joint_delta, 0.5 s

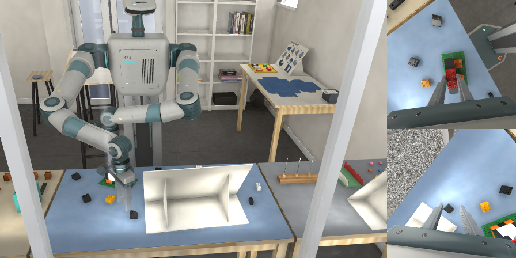R joints 73 18 -89 73 -104 82 -64, 684 -79 85, 0 0 -100, -86 -51 0, 52. L joints 77 -1 -102 100 75 -81 -12, 438 -130 97, 0 0 -100, -90 44 0, 31. Torso joints 809. Base. Camera 1714 18 934, -88 15 -45, 15 99 3

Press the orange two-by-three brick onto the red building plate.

L503504504508502498510518 B500500500
